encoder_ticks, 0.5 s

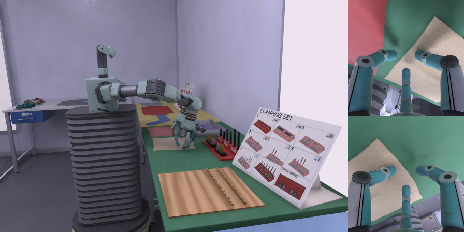R joints 101 46 -123 86 -105 100 -24, 462 -365 24, -31 -10 -95, -84 -44 32, 43, tips 0 -29 146, 26 15 146, -25 15 147. L joints 80 -23 -86 31 135 -129 -114, 475 -131 24, -30 14 -94, 76 -56 -33, 38, tips 0 27 146, 24 -14 146, -23 -13 146. Torso joints 302. Base. Camera 175 -1733 486, 17 96 -20, 98 -18 -3
3194,2576,645,3027,849,3189,1772,43,0,-29,146,26,15,146,-25,15,147,2959,1786,1066,2404,3585,581,750,38,0,27,146,24,-14,146,-23,-13,146,302,0,0,2048

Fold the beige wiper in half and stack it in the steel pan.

3194,2571,643,3018,848,3191,1768,57,0,-44,148,28,16,146,-28,16,147,2969,1782,1033,2387,3607,594,733,47,0,40,149,26,-15,146,-25,-15,146,301,0,0,2048
